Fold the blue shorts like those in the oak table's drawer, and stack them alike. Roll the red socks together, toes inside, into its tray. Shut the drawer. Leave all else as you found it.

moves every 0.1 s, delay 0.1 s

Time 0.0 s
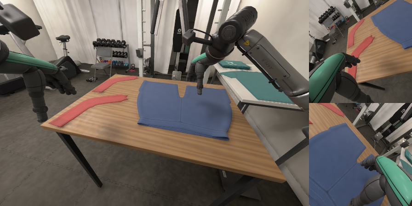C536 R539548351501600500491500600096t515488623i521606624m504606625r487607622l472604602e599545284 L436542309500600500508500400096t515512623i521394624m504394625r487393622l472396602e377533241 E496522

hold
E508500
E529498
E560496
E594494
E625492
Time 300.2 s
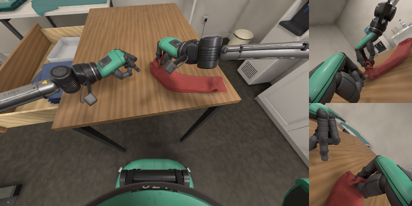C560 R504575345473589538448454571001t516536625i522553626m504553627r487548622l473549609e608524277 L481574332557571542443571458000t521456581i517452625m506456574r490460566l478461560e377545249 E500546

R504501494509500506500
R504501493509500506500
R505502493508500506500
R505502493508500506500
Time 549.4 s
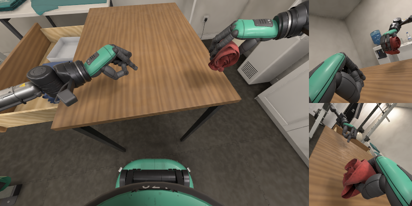C560 R551559330458590514412456520007t516540622i524562625m503562625r488558622l473559610e626538246 L480563322571564529459572443000t521456581i517452625m506456574r490460566l478461560e374544239 E500546

R498497508505511513500 L483498503489499488500
R498497509505511513500 L483498502490499488500
R498498509505512513500 L483498502490499488500
R498498510505512513500 L483498502489499488500
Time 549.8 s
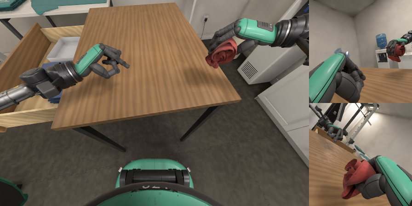C560 R550557335446580527426440529007t516540622i524562625m504562625r488558622l473559610e627536240 L473562323581554521472569433000t521456581i517452625m506456574r490460566l478461560e374546233 E500546

R497499509505511514500t505534481 L483498502489499488500
R497499510505511514500i495477491 L483499502489499488500e500502490
R496501510505511513500 L483499502490499488500
R496501511504513510500i498476490 L484498501490499489500
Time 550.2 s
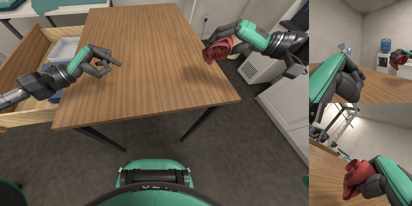C560 R548557339437566542444425535007t513540622i517562625m504562625r488558622l473559610e628536237 L467561324589542515484561423000t521456581i517452625m506456574r490460566l478461560e374547230 E500546

R494502512502515505500r500493497l500499500 L484499501489499489500
R493500513500517501500 L485499501490500489500
R492499514499517499500t505535481i490480492m501487495 L486499501491499490500
R493499515498518499500i489482492l500499500 L489498501493499492500
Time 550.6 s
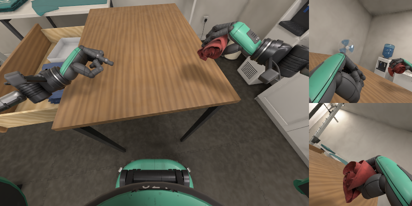C560 R546557345446563555456423545006t514540622i528559625m504562625r487557622l473558610e627538238 L461560324595530511494552415000t521456581i517452625m506456574r490460566l478461560e374546227 E500546

R493499516498518499500i492480491 L492499500494500494500
R492499515498518499500i497477489m501486494 L495499500497500496500
R492499515498518498500t508535480i495477490l500499500
R493499514496518498500
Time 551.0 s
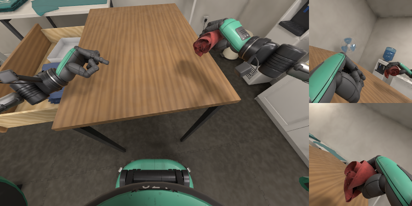C560 R543557352462566565467425557006t511540622i518560625m505562626r487557622l473557610e626543243 L459560324596525510497547412000t521456581i517452625m506456574r490460566l478461560e373545226 E500546

R494499513492516497500m500486494 L500499500500500500500
R495498513489514497500e491504527 L500500500
R494498513488513497500e489503530
R494499512488513497500
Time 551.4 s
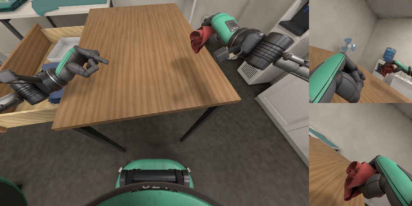C560 R541557357478575562478434572006t510540622i516560625m504562626r487557622l473556610e622545253 L459559324596525510497547412000t521456581i517452625m506456574r490460566l478461560e373545226 E500546

R494498511488513497500
R496498510488512497500
R496498509489511497500
R496499508491510498500
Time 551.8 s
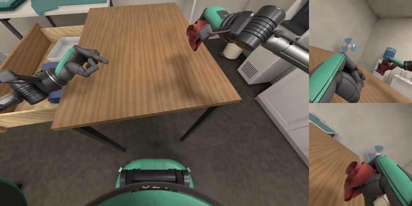C560 R540556361490585551488448585006t510539622i516559625m504561625r487557621l473556610e615547265 L459559324596525510497547412000t521456581i517452625m506456574r490460566l478461560e373545226 E500546

R496499507492509498500t511537479
R498498505494507498500
R499498504495505498500
R499500502497503499500
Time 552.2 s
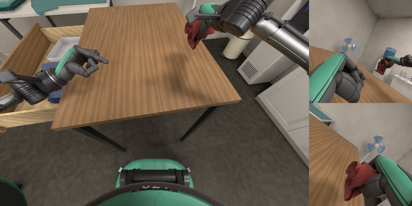C560 R539556363498590543496457590006t510539622i516559625m504561625r487557621l473556610e609547272 L459559324596525510497547412000t521456581i517452625m506456574r490460566l478461560e373545226 E500546

R499499501499502500500
hold
hold
Rl500499500
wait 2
R501500500
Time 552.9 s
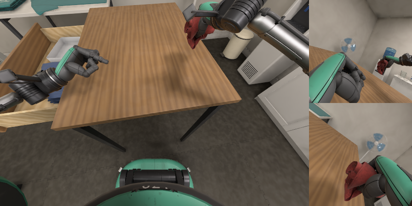C560 R539556363498590543497457590006t510539622i516559625m504561625r487556621l472556610e608547273 L459559324596525510497547412000t521456581i517452625m506456574r490460566l478461560e373545226 E500546

hold
R501500500
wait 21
B500501500
B500505501
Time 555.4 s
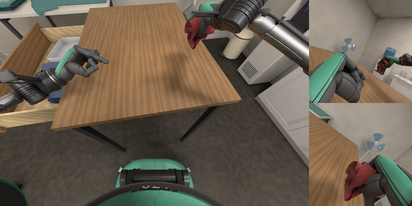C560 R539556363498590543497457590006t510539622i516559625m504561625r487556621l472556610e609547273 L459559324596525510497547412000t521456581i517452625m506456574r490460566l478461560e373545226 E500546

B499511502
B499518503
B498524503
B498530504
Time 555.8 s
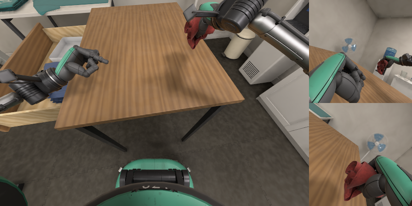C560 R539556363498590543497457590006t510539622i516559625m504561625r487556621l472556610e608547273 L459559324596525510497547412000t521456581i517452625m506456574r490460566l478461560e373545226 E500546

B497535505
B497540506
B497545507
B497549508
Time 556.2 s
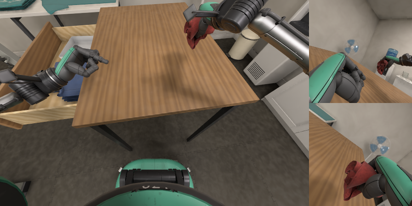C560 R539556363498590543497457590006t510539622i516559625m504561625r487556621l472556610e606547273 L459559324596525510497547412000t521456581i517452625m506456574r490460566l478461560e371545225 E500546

B496554508
B496557509
B495561509
B495563510
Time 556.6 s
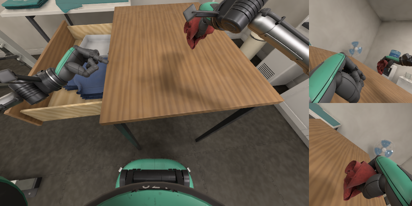C560 R539556363498590543497457590006t510539622i516559625m504561625r487556621l472556610e608547273 L459559324596525510497547412000t521456581i517452625m506456574r490460566l478461560e373545226 E500546

B495566510
B495567510
B495568510
B495568510
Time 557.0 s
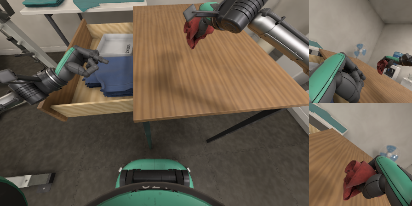C560 R539556363498590543497457590006t510539622i516559625m504561625r487556621l472556610e605547273 L459559324596525510497547412000t521456581i517452625m506456574r490460566l478461560e370545225 E500546

B495568511
B495567510
B495566510
B495564510
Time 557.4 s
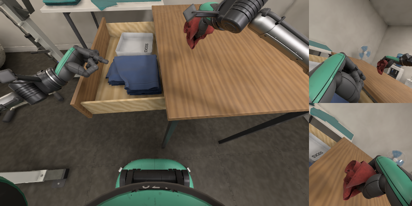C560 R539556363498590543497457590006t510539622i516559625m504561625r487556621l473555610e605547273 L459559324596525510497547412000t521456581i517452625m506456574r490460566l478461560e370545225 E500546

B495562510
B496559509
B496556508
B496552508
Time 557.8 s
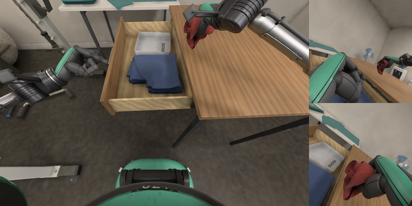C560 R539556363499590543497457590006t510539622i516559625m504561625r487556621l473555610e609547273 L459559324596525510497547412000t521456581i517452625m506456574r490460566l478461560e374545226 E500546

B496547507
B497542506
B498537506
B498532505
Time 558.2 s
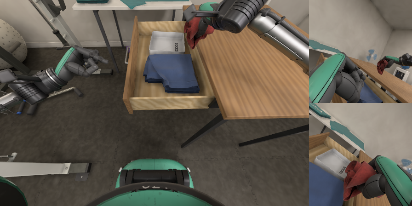C560 R539556363499590543497457590006t510539622i516559625m504561625r487556621l473555610e607548273 L459559324596525510497547412000t521456581i517452625m506456574r490460566l478461560e372545226 E500546

B498526504
B498521503
B499514502
B500508501
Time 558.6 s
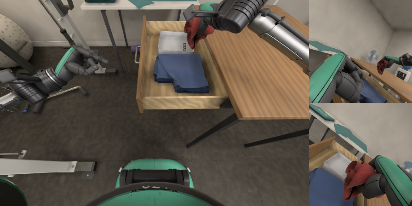C560 R539556363499590543497457590006t510539622i516559625m504561625r487556621l473555610e609547273 L459559324596525510497547412000t521456581i517452625m506456574r490460566l478461560e374545226 E500546

hold
hold
hold
hold
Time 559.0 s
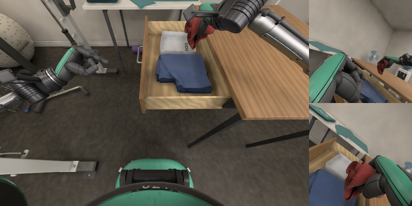C560 R539556363498590543497457590006t510539622i516559625m504561625r487556621l473555610e608547273 L459559324596525510497547412000t521456581i517452625m506456574r490460566l478461560e373545226 E500546

hold
hold
hold
hold
hold
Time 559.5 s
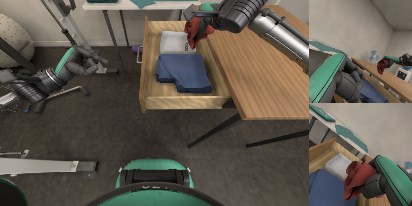C560 R539556363498590543497457590006t510539622i516559625m504561625r487556621l473555610e609547273 L459559324596525510497547412000t521456581i517452625m506456574r490460566l478461560e373545226 E500546

hold
B502500500
B504500500
B506499501
B507499501
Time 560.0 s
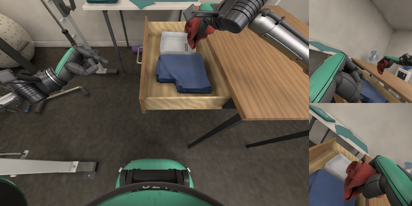C560 R539556363498590543497457590006t510539622i516559625m504561625r487556621l473555610e609547273 L459559324596525510497547412000t521456581i517452625m506456574r490460566l478461560e374545226 E500546

B508499501
B509499500
B510499501
B511499501
